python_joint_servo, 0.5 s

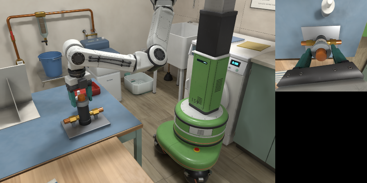R joints -51 48 56 80 -41 -107 -107, 852 117 930, 0 0 -100, -99 -15 0, 66. Torso joints 515. Camera 1068 933 1415, -46 -75 -48, -85 53 -1
arm.servo_j([-0.883, 0.844, 0.985, 1.400, -0.707, -1.870, -1.875])
arm.gripper.move(0.066)
torso.move(0.515)

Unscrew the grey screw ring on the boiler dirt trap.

arm.servo_j([-0.936, 0.955, 1.172, 1.373, -0.879, -1.769, -0.854])
